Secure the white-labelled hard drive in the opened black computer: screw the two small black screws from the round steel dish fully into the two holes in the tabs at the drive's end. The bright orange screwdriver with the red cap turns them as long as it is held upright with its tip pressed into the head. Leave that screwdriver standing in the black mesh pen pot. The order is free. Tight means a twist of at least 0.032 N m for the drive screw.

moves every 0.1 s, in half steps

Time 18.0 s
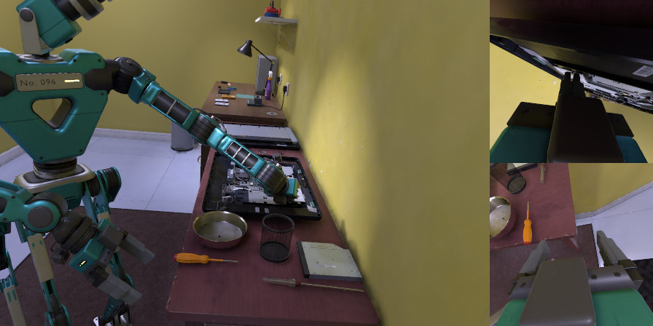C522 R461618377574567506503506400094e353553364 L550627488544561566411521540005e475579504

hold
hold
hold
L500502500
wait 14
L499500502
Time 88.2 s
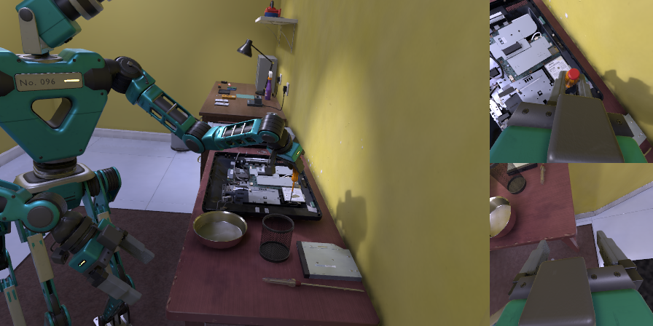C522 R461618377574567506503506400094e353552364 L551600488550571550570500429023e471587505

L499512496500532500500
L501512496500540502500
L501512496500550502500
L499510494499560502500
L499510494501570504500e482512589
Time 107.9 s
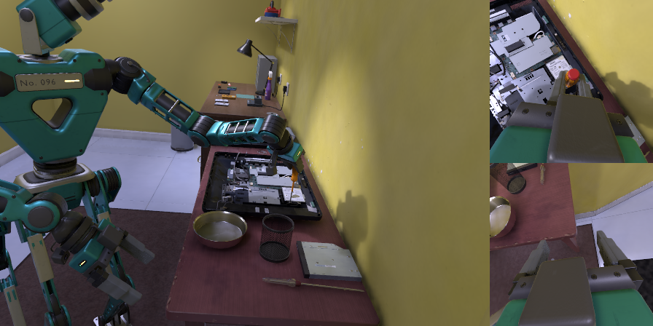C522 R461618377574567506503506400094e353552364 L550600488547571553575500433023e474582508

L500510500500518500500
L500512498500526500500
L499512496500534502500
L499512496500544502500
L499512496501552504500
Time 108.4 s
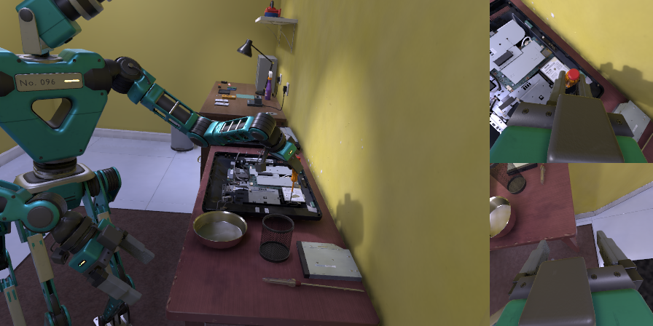C522 R461618377574567506503506400094e353552364 L550600488561570538553499415023e472586519

L499510496501562504500e485502586
L499510496501570504500
L499510496501578504500
L499508494501584504500
L499508496503588503500
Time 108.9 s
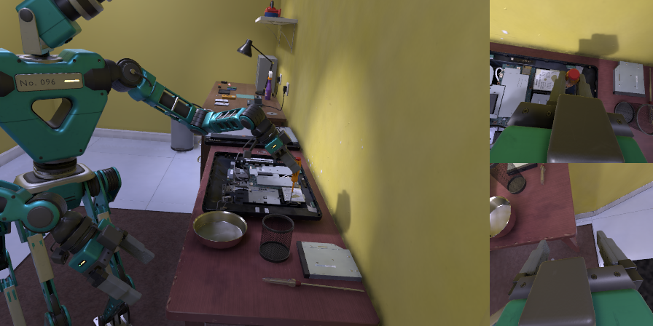C522 R461618377574567506503506400094e353552364 L551600487571570496496499400023e466583545

L499508496503588503500
L497508497503582503500
L496510499502576501500
L494510499502568501500
L494512501502560501500
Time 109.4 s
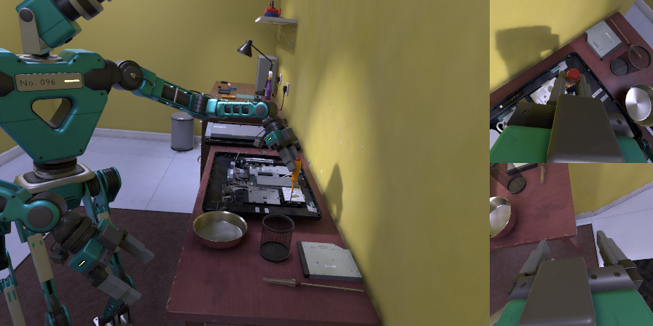C522 R461618376574567506503506400094e353552363 L550600486549570448427499432023e465573557

L494512501504550501500
L495512503504538501500
L497512503504530501500
L497512503504524501500
L498506500504514501500
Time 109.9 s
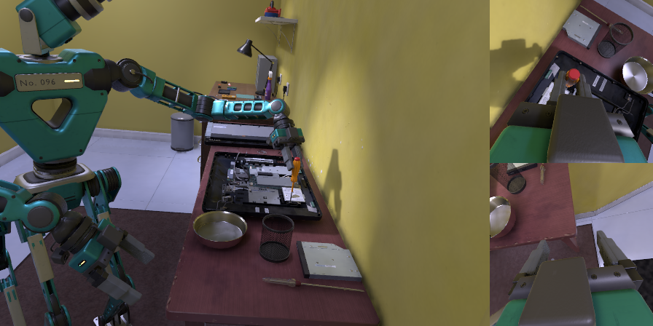C522 R461618376574567506503506400094e353552364 L550600486525569432406500466023e469573551

L500500500
L500496498504496501500
L500494498502486501500
L501494498500474500500
L504496499500466500500
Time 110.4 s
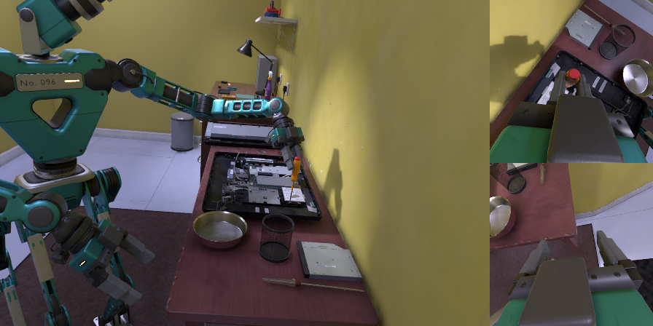C522 R461618377574567506503506400094e353552364 L550599485530571436410500457023e468573553

L504496501500454500500
L504496501500440500500
L504496501500430500500e494498510
L504496501498426500500
L503496503498422500500
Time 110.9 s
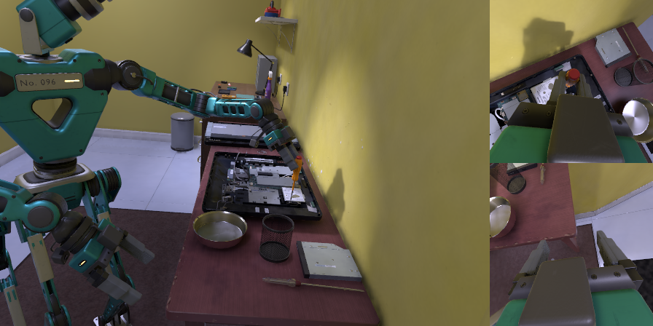C522 R461618376574567506503506400094e353552364 L551598485560571463447500415023e466572556

L501498506500414500500
L499500506500406500500
L497500507500406498500
L497500507500412498500
L497502505500422500500
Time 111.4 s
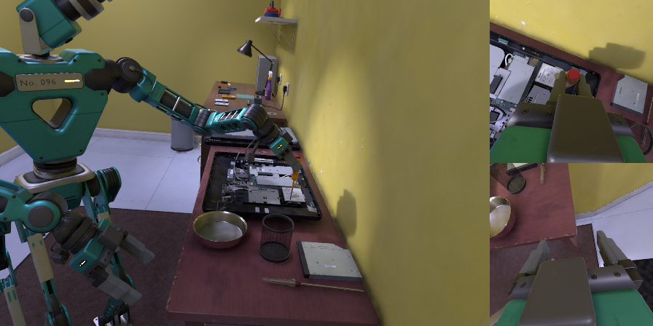C522 R461618377574567506503506400094e353552364 L551598487568571520528500404023e472583532

L499502502500432500500
L499502502500446500500
L499502502500456500500
L499502502500466500500
L500500500500476500500
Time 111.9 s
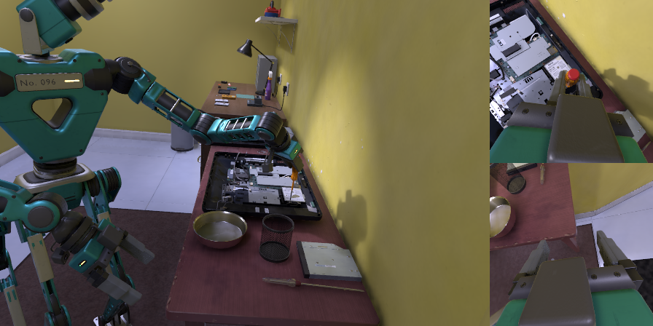C522 R461618376574567506503506400094e353552364 L550599488550571550571500430023e475581512

L500500500500488500500
hold
hold
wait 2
L500504500
L500506502
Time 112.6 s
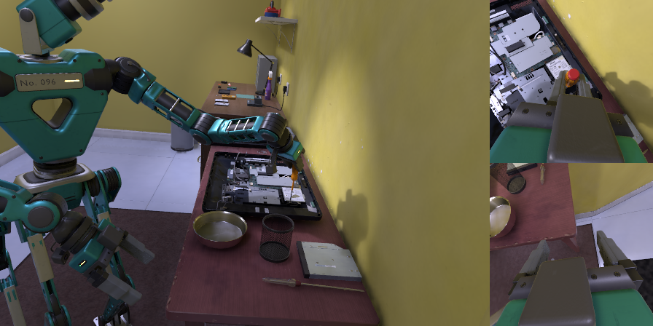C522 R461618377574567506503506400094e353552364 L550599488547571553575500433023e475580510

L500508502
L501506504
L500508502500508500500
L500512500502520501500
L500512498502528501500
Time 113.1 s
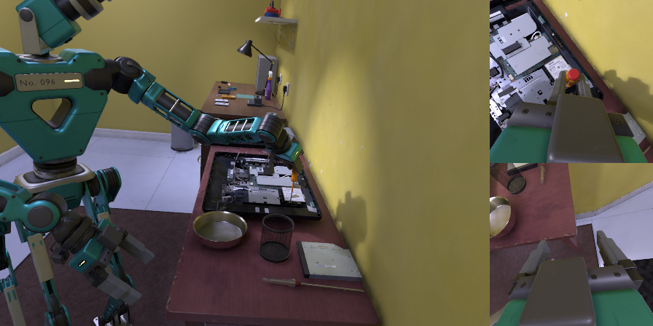C522 R461618377574567506503506400094e353552364 L550600488551570549570499428023e474582513

L500512498500534502500
L500512498500544502500
L499512496501552504500e487504577
L499510496501562504500
L499510496501572504500
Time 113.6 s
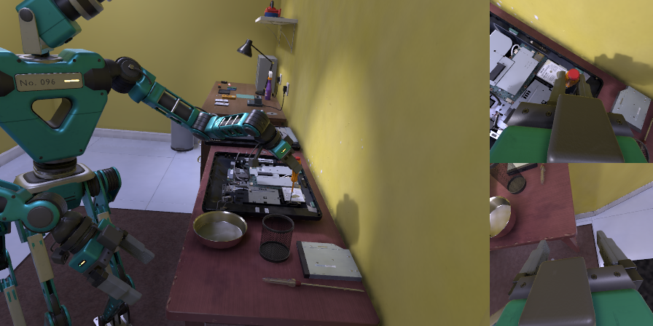C522 R461618377574567506503506400094e353552364 L550600487568570522532499405023e471584532

L499510496501578504500
L499508496503582503500
L501508496503586503500
L501508496503588503500
L500508498502580501500
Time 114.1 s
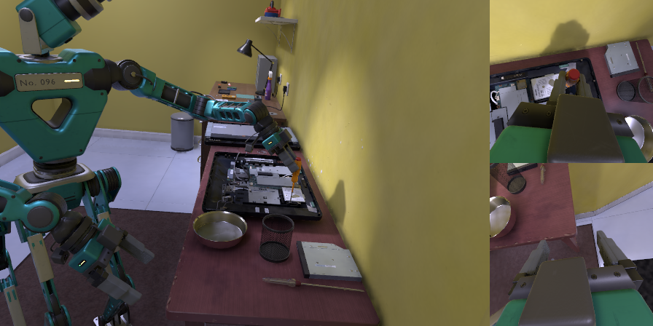C522 R461618377574567506503506400094e353552364 L551600486563570467455499411023e466572557

L496510499502572501500
L496510499502566501500
L494512501502560501500
L495512503502550500500
L497512503504538499500
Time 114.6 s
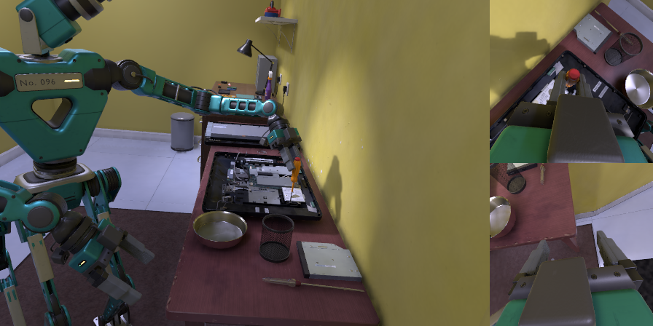C522 R461618376574567506503506400094e353552364 L550600486535569437413500451023e467570557

L497512503504530501500
L499512502504524501500
L499508502504516501500
L500500500
L500496500504496501500
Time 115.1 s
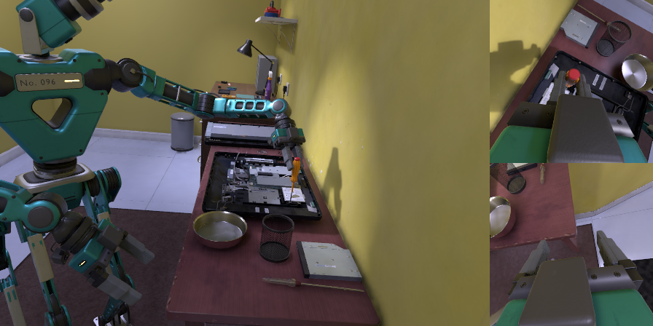C522 R461618376574567506503506400094e353552364 L550600486523569432405500468023e470571552

L501494498502484501500
L501494498502470501500
L503494497500460500500e487476534
L504496499500450500500e487478532
L506494501500438500500e489506513
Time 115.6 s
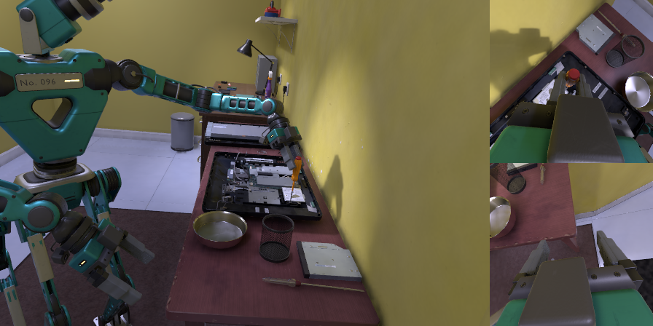C522 R461618377574567506503506400094e353552364 L550599485542571444420500440023e467567558

L506494501500430500500e493524496
L503496503498424500500
L501496506498420500500
L499498506500414500500
L499502506500404498500
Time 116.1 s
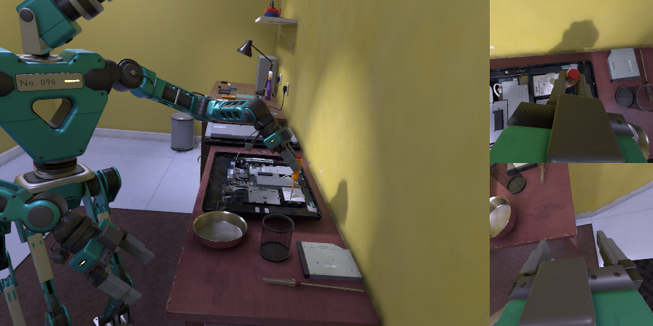C522 R461618376574567506503506400094e353552363 L551598486569572486480500402023e469575550

L497502507500400498500
L497502507500406500500
L497502505502418500500
L497502503502432500500
L499502502500446500500
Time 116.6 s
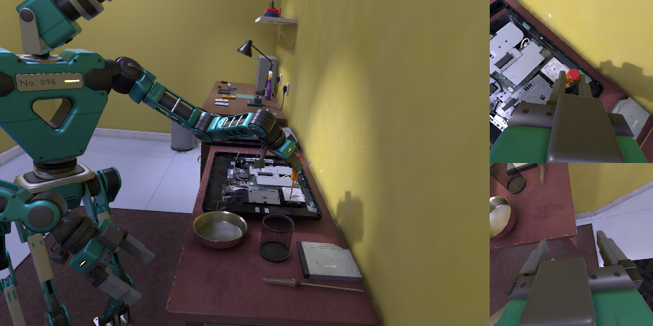C522 R461618376574567506503506400094e353552364 L550598487557571541559500419023e474582519

L499502502500460500500
L498500500500474500500
L500500500500488500500
hold
hold
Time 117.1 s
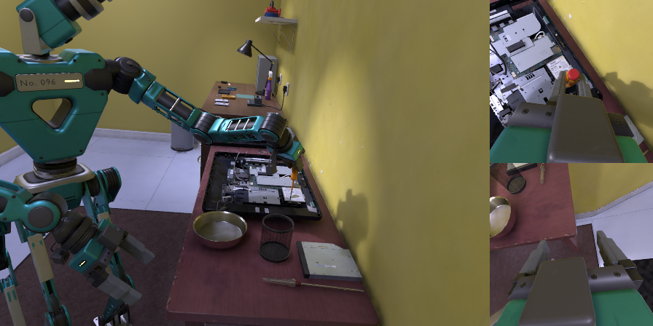C522 R461618376574567506503506400094e353552364 L550599488547571553575500434023e476580510

hold
hold
L500504502
L500506502
L502506501
L503508503
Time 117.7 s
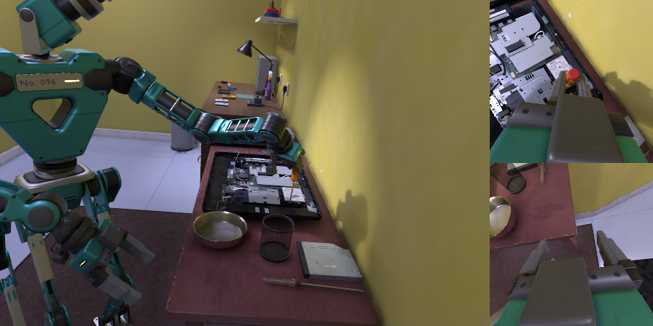C522 R461618377574567506503506400094e353552364 L550600488547571553575500433023e476580511

L500512502500510500500
L500516500500520500500
L500518498502528501500
L500518498502534501500
L500518498500544502500
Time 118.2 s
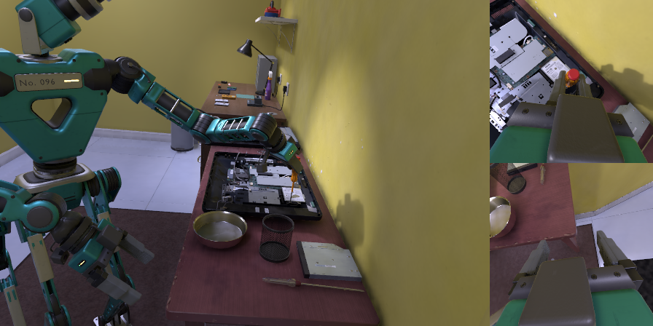C522 R460618376574567506503506400094e353552364 L550600488560570540557499418023e474583519

L500518498501554504500
L499516496501564504500e484496590
L499516496501572504500e482482601
L499516496501578506500e479470604
L501516496503584505500e478456598
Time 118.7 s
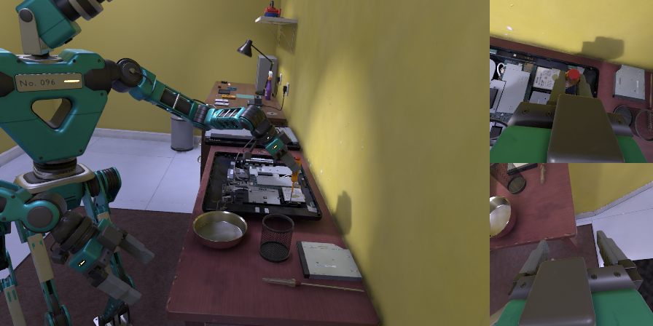C522 R460618377574567506503506400094e353552363 L550600487572570501503499400023e469580544

L501516496503588503500e480442589
L500514498503586503500
L497514497505580503500
L495516497504572501500
L496516501502564501500
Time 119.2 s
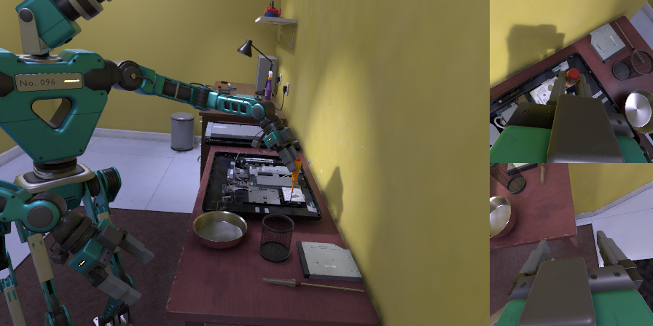C522 R460618376574567506503506400094e353552363 L550600486553570452433500426023e466566560

L497518503502558501500
L494518501504552501500
L495518503506542501500
L497518503504532501500
L497518503504526501500
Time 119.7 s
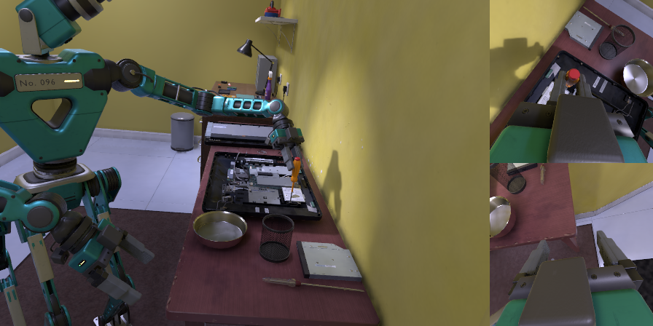C522 R460618376574567506503506400094e353552364 L550600486527569433407499463023e469569554

L497518503506518501500
hold
L499518502
hold
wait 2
L498508500
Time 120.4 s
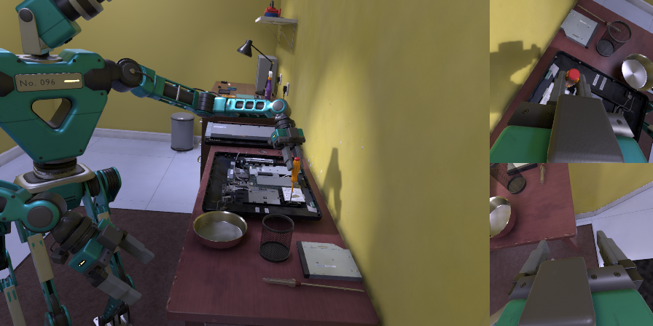C522 R460618376574567506503506400094e353552363 L550600486523569432405500468023e470570552

L500500500
L500498500
L500498500502498501500
L500498500502490500500
L501496498500480500500
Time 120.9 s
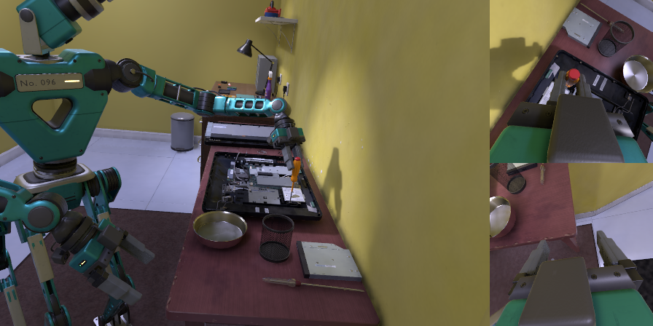C522 R461618377574567506503506400094e353552363 L550600486527571435407500463023e470569553

L501496498500468500500
L503496497500458500500e487472534
L506494499500446500500e488478527
L506494501500436500500e491510506
L505494503498428500500e495536487
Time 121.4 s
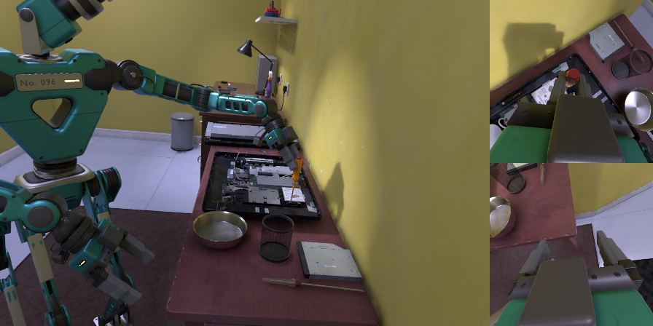C522 R461618376574567506503506400094e353552363 L551598485554571455436501423023e467566559

L503496505498424500500
L501496506500420500500
L497500507500412500500
L496504507500402498500
L497504507500402498500
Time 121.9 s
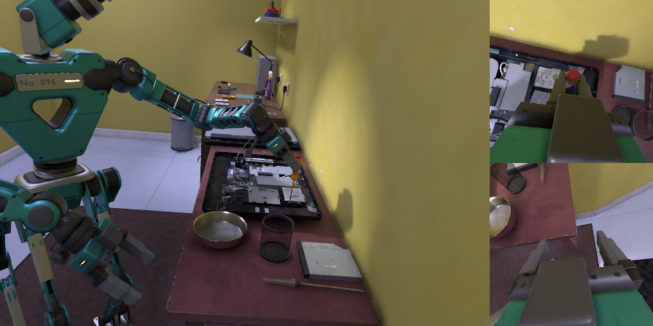C522 R461618377574567506503506400094e353552364 L551598487570571503504500400023e470579543

L497502505500408500500
L497502505500420500500
L497502503502434500500
L499502502502450500500
L500502502500464500500
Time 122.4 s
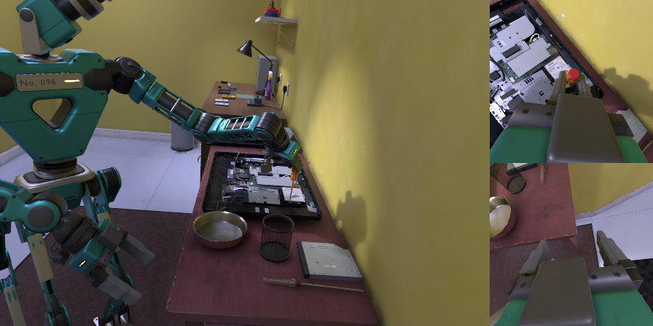C522 R461618376574567506503506400094e353552364 L550599488550571550570500429023e475581514

L500500502500478500500
L500500500
hold
hold
hold
L506494501
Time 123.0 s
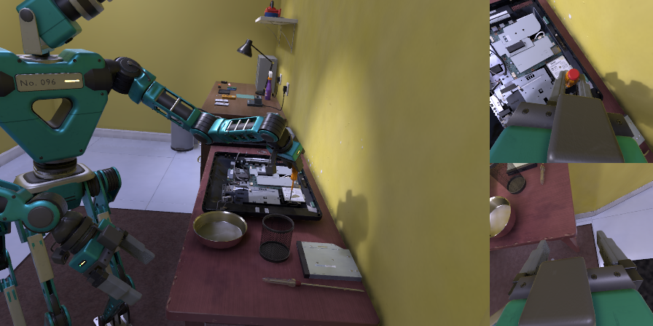C522 R461618376574567506503506400094e353552364 L550599488547570553575500434023e476580510

L515490501
L531492501500498500500
L541498501
L529500499
L512502499
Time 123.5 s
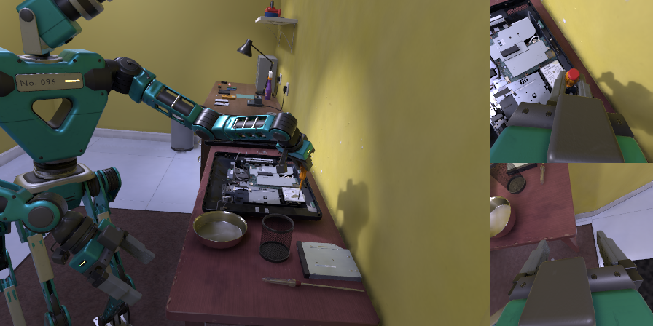C522 R461618377574567506503506400094e353552364 L557598488546571554575501434023e478575506

L504506499
L500510500
hold
hold
L500500500
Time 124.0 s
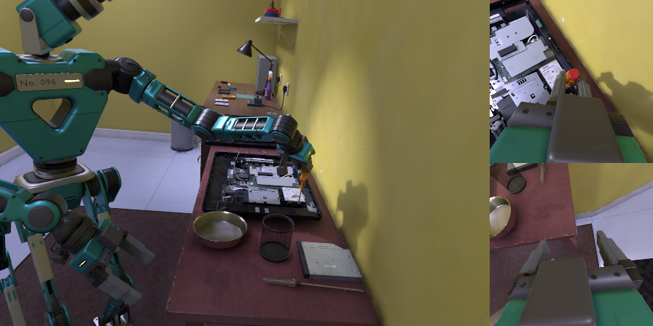C522 R461618377574567506503506400094e353552364 L558599488547571553575500434023e477575506

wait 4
L500500498
L501500496
L502502500
L502506501
L500510502500508500500
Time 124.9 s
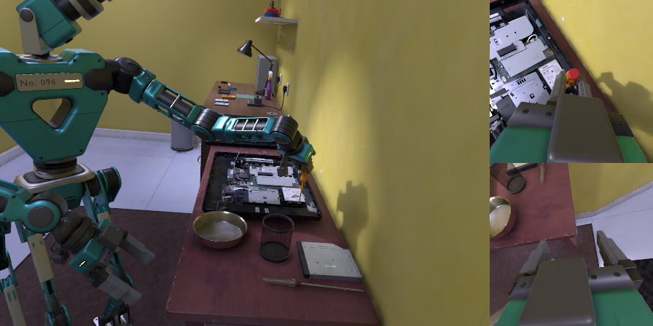C522 R461618377574567506503506400094e353552364 L558600488547571554575500434023e477575505

L500510498500518500500
L500512498498526500500
L499512496499532502500
L499512496500542502500e493516565
L499510494499552502500
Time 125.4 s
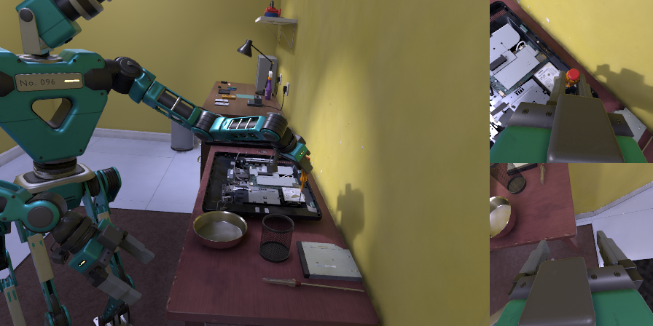C522 R461618377574567506503506400094e353552364 L558600487558570542559500419023e476580517

L499510496499564502500
L499510494501572504500
L501508496501580504500
L501508496501586504500
L501508496502588501500
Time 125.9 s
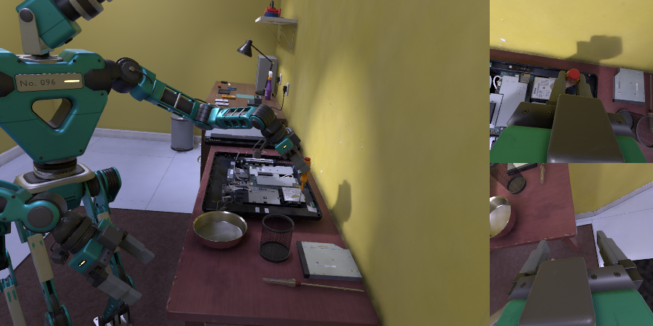C522 R461618377574567506503506400094e353552363 L558600487570570491488499401023e471577544

L499508496502586501500
L499508496502580501500
L497510497502574501500
L496510499502568500500e507488496
L496510501502560500500e512498481
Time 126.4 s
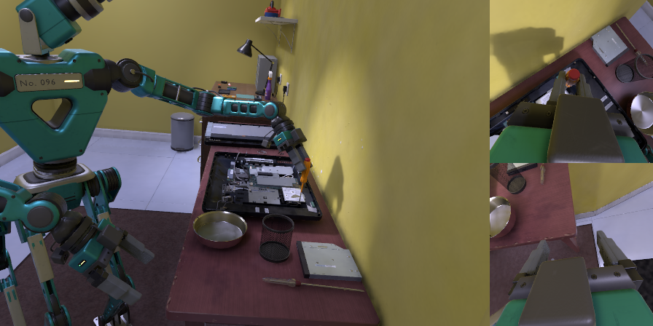C522 R461618376574567506503506400094e353552363 L558600486547570446425500434023e470569553

L496512501502550500500
L496512501502538500500
L498512500502530500500
L498512500502524501500
L498512500502516501500
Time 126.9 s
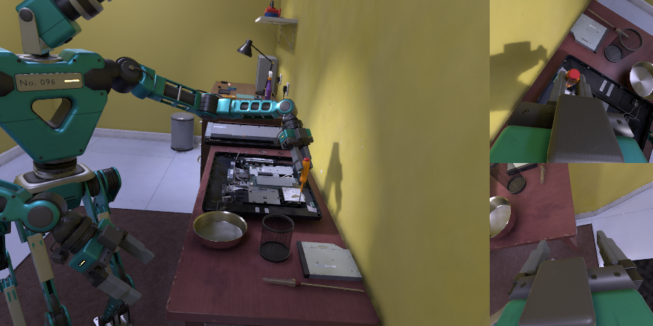C522 R461618376574567506503506400094e353552364 L557600486526570433407500464023e474570545

L498512500502508501500
hold
hold
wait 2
L500504500
L500498500
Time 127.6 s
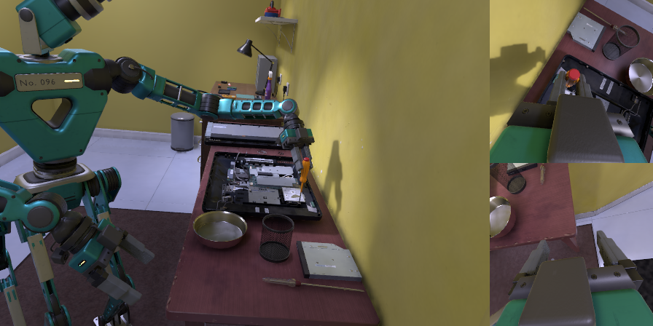C522 R461618376574567506503506400094e353552364 L557600486524570432406500467023e474570544

L500496500
L498496500502500500500
L498498500502492500500
L500498500500482500500
L502496500500474500500
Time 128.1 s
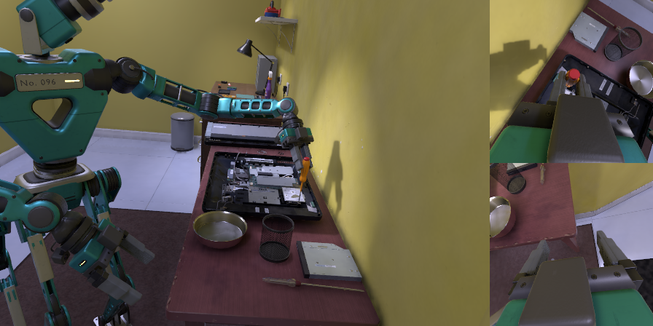C522 R461618377574567506503506400094e353552364 L557599486528571435408500461023e473569547

L501496498500468500500
L504496499500456500500
L504496499500444500500
L504496499500436500500e490508511
L504496501498430500500e494538483
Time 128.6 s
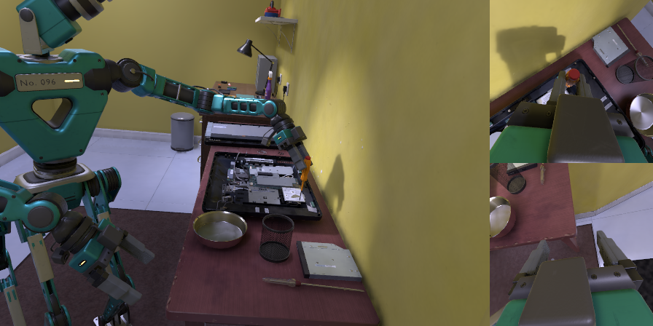C522 R461618376574567506503506400094e353552364 L558598485554571455435501424023e470569553

L505498503498422500500
L501498506500410500500
L497500507500402500500
L497502505500402498500
L499502504500408498500
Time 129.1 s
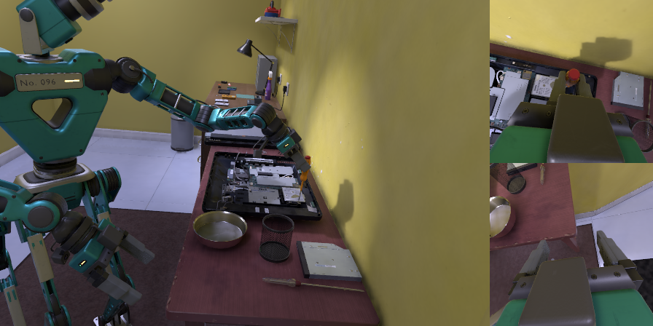C522 R461618377574567506503506400094e353552364 L558598486570571509513500401023e473580535

L499500504500420500500
L499500502502432500500
L498500500502446500500
L498502500500458500500
L500502502500466500500
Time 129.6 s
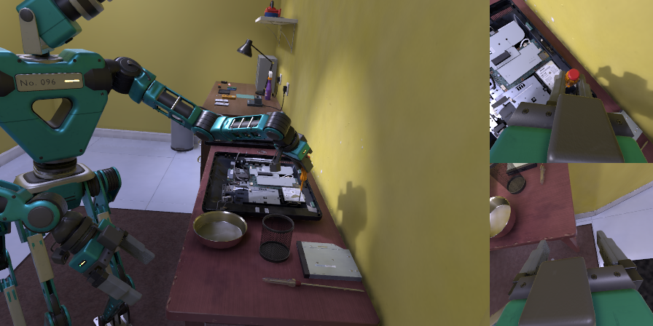C522 R461618376574567506503506400094e353552364 L557598487554571546565500424023e477578510

L500500502500476500500
L500500500500488500500
hold
hold
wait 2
L500502502
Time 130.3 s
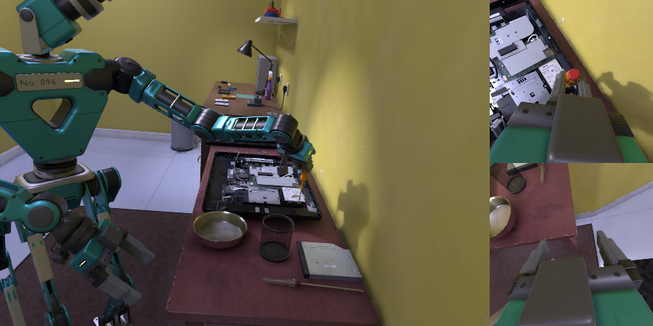C522 R461618377574567506503506400094e353552364 L557598487546571553576500434023e477575505

L503504503
L503506503
L503506503
L500508502500508500500
L500510500500518500500
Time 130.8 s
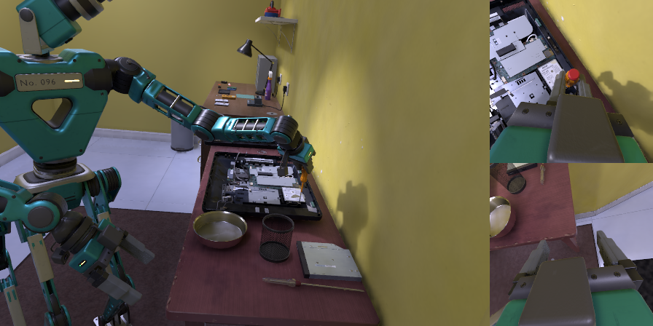C522 R461618377574567506503506400094e353552364 L558600488547571553575500434023e477576506

L500510498500526500500
L500510498500532500500
L499510496500542502500
L499510496500552502500
L499508496500562502500e486508590
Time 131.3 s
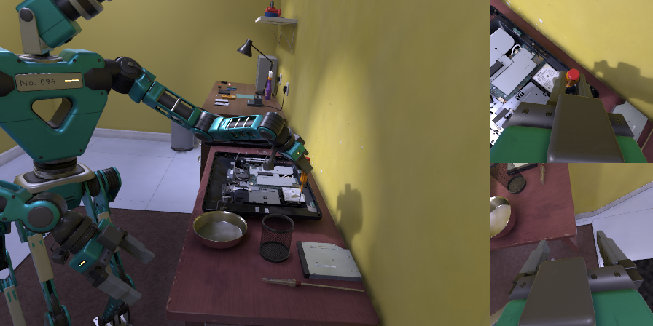C522 R461618377574567506503506400094e353552364 L558600487564570533546500411023e474582521

L499508494500572502500e484496600
L501508496501580504500e481484603
L501508496501586504500e480470599
L501508496502588501500
L499506494502586501500
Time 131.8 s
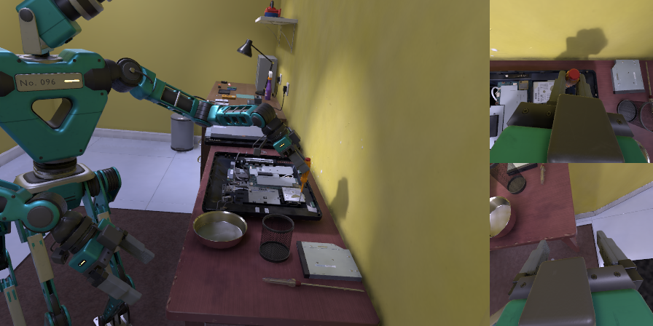C522 R461618377574567506503506400094e353552363 L558600486570570486481500402023e469576548

L499508496502580501500
L497508497502574501500
L496510499502568500500
L496510501502560500500
L496510501502550500500
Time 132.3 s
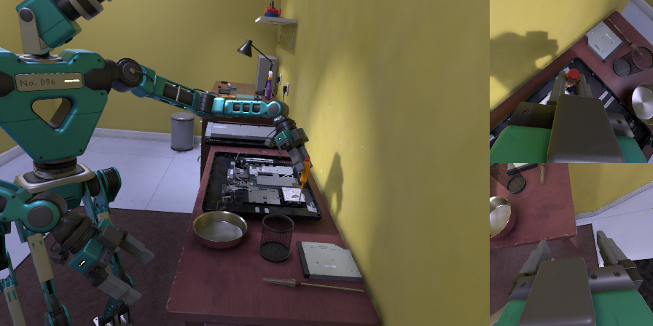C522 R461618376574567506503506400094e353552364 L558600486544570444421500438023e470570551

L496512501502540500500
L496512501502530501500
L498512500502524501500
L498508500502518501500
L500500500
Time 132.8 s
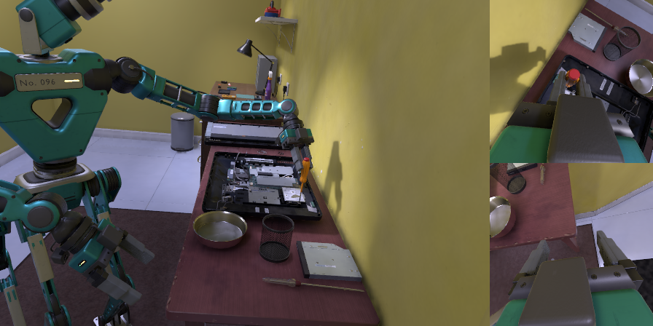C522 R461618376574567506503506400094e353552364 L557600486525570433406500465023e474571544

L500496498504498501500
L500494498502488500500
L501494498500478500500
L502496500500470500500
L504496499500460500500e484488539
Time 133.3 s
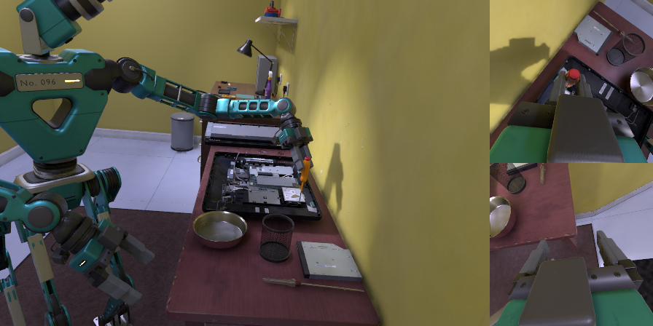C522 R461618377574567506503506400094e353552364 L557599485534571438412500453023e472570548

L504496499500446500500
L504496499500436502500e489496521
L504496501498430500500e492526494
L505496505498424500500
L501498506500416500500
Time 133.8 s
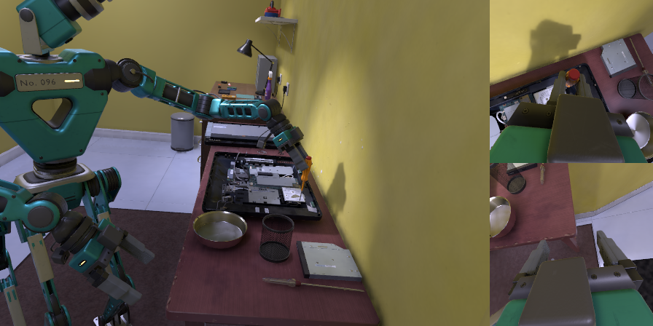C522 R461618376574567506503506400094e353552363 L558598485563571468455500411023e470572551

L499500506500406500500
L497502507500402498500
L497500507500404498500
L499500504500414500500
L499502502500428500500
